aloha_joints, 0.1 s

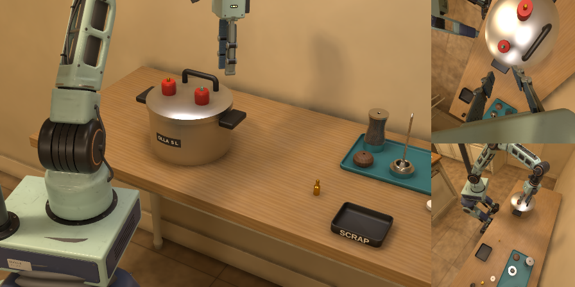R joints -3 33 -42 74 15 88 25, 485 -217 264, -17 -1 -98, 87 47 -16, 50. Torso joints 301. Camera -884 -498 919, 82 19 -54, 22 -98 -1
[-0.061, 0.571, -0.735, 1.298, 0.259, 1.542, 0.443, 0.36, 0.301]

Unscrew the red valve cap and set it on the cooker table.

[-0.130, 0.592, -0.820, 1.321, 0.357, 1.462, 0.757, 0.36, 0.301]
